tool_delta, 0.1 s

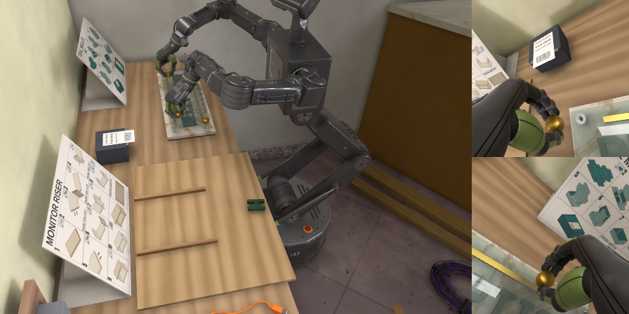R -293 866 1596, 5 100 1, -97 5 -22, 18, tips 15 30 124, 24 63 125, 7 62 125, -10 43 56, -22 42 51. L -213 863 1272, 4 100 2, 84 -4 55, 18, tips 15 -28 125, 23 -61 125, 6 -61 125, -10 -43 56, -22 -42 51. Base. Camera 984, 1 65 76, 100 -1 0

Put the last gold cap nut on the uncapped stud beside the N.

R501499499500500500485t502516496i499492498m499491497r500499500l501500500 L499500500500500500485t503482495i498512495m500504498r500500500l500500500 B504483500
